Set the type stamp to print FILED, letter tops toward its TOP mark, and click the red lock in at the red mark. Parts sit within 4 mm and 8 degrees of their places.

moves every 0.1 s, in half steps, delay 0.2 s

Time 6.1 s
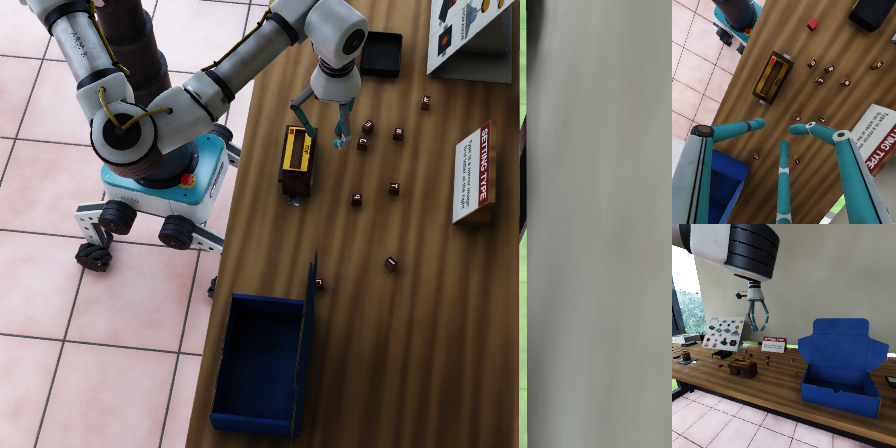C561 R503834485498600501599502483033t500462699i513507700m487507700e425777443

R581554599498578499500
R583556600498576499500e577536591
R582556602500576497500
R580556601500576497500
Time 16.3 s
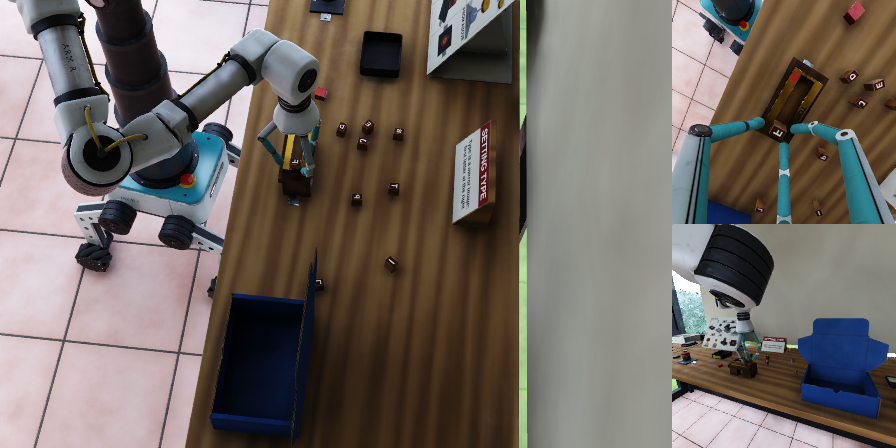C561 R485869491503600500599497489037t500461699i515509699m485509699e408789440

Rm500499500
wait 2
R506478495500504500500
R517462483500508500500
R540456460500516500500
R560464438500524500500
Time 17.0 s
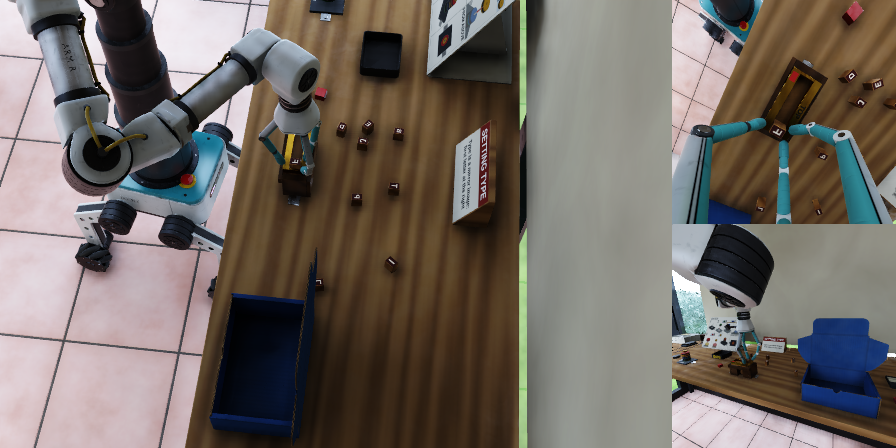C561 R486867490503600500599497488033t500462699i513508699m486507699e408788440

R581480420502530501500
R589494412502534501500
R592506409500536503500
R591514406499538502500
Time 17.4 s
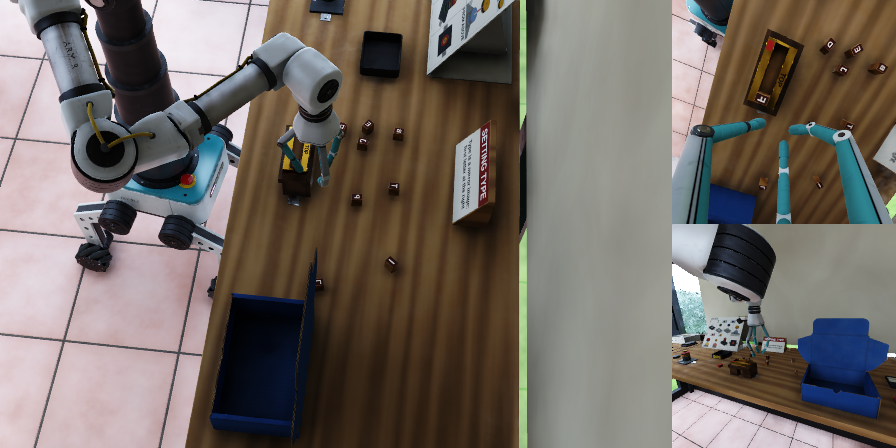C561 R497862479502600500597498474033t500462699i513508699m486507699e411786440

R590522407499538502500e562498530
R589528406498536499500
R590532407498536499500
R586536409498534499500
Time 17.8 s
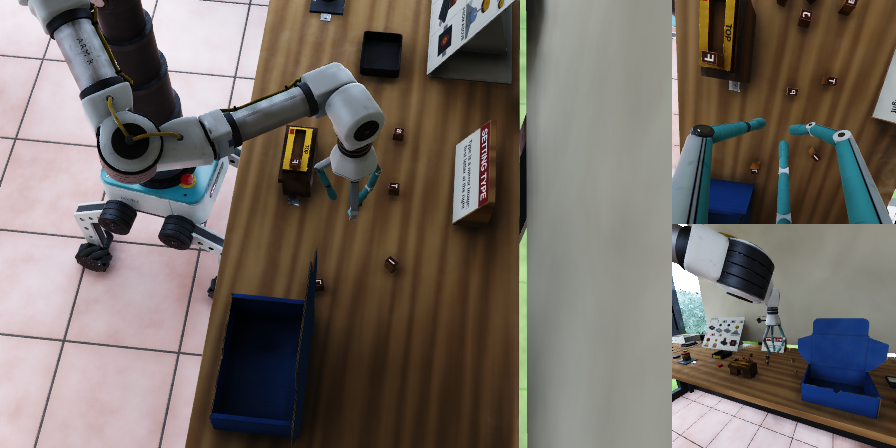C561 R513865463500600501588500453033t500462699i513508699m486507699e421786445

R579538419498532499500
R569538429497528500500
R549536449497520500500
R532530466496514499500
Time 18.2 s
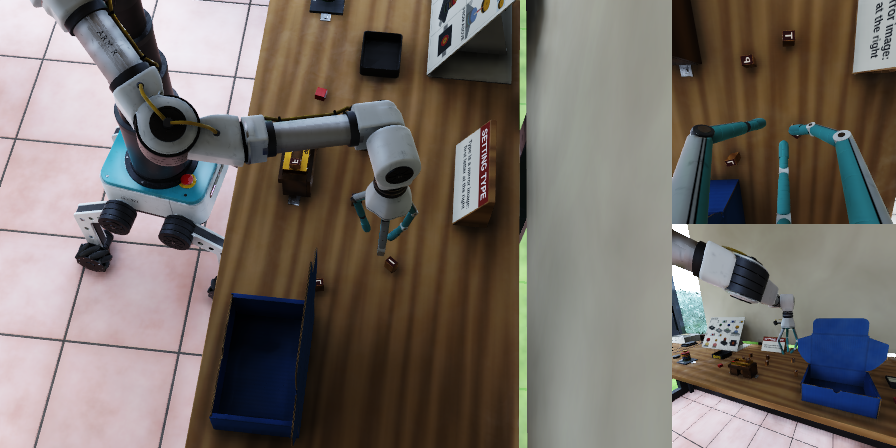C561 R528872448500600501577501437033t500462699i513508699m486507699e435786454

R515518483
hold
hold
R496498502
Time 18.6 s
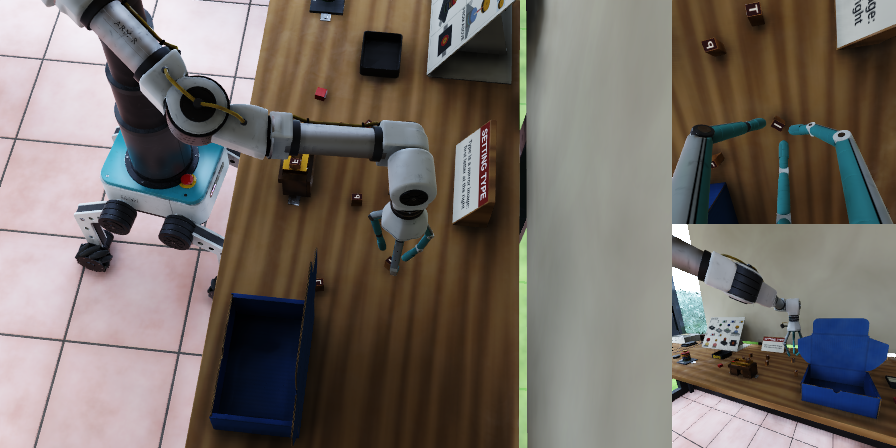C561 R534877442499600500572500431033t500462699i513508699m486507699e445786463

R496498502500500500500
hold
hold
hold
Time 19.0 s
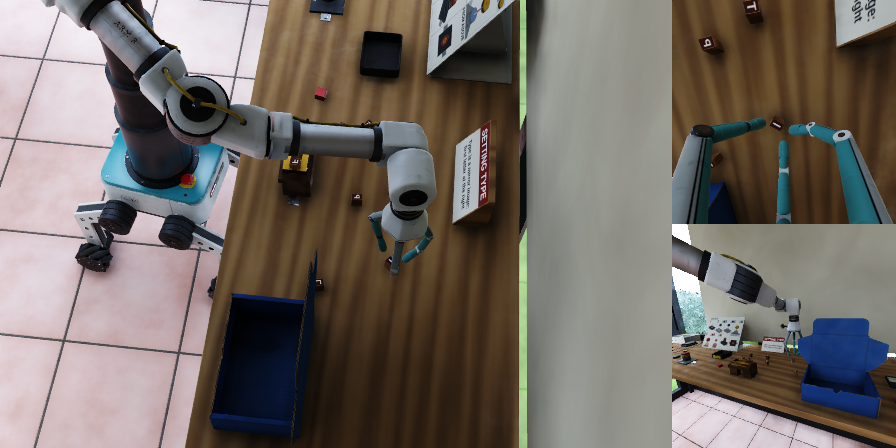C561 R534878441500600500572500431033t500462699i513508699m486507699e445786463

R496508505
R496520505
R496530505500502500500
R496530505
R498524506
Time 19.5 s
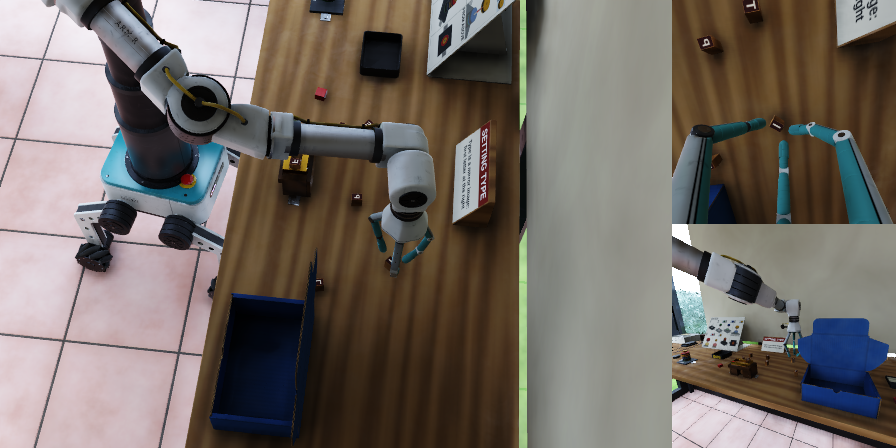C561 R534879441500600500572500431033t500462699i513508699m486507699e446787464

R496518505
hold
hold
hold
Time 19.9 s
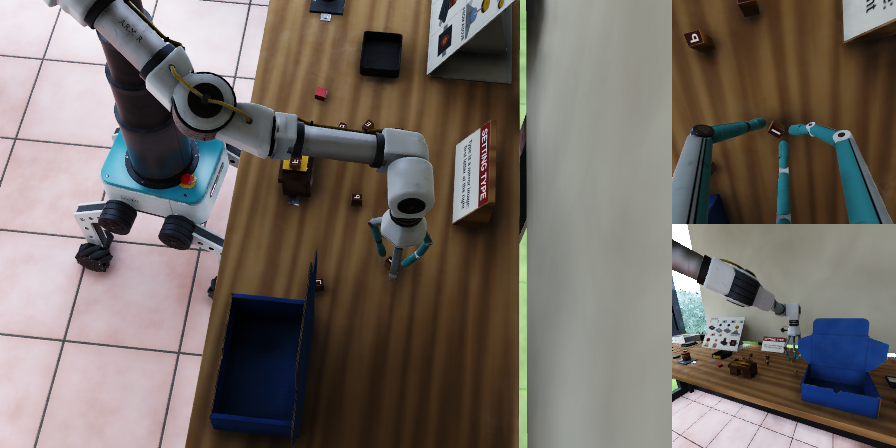C561 R534884442500600500571500430033t500462699i513508699m486507699e448789467

hold
hold
hold
R496494505
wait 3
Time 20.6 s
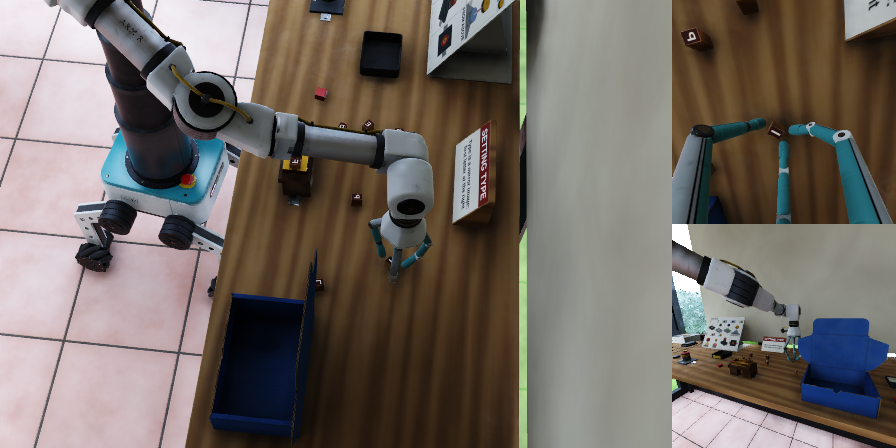C561 R534885442500600500571500430033t500462699i513508699m486507699e448789468

hold
R496496502
hold
hold
R495496504
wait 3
Rt500511500i493496500m508496500
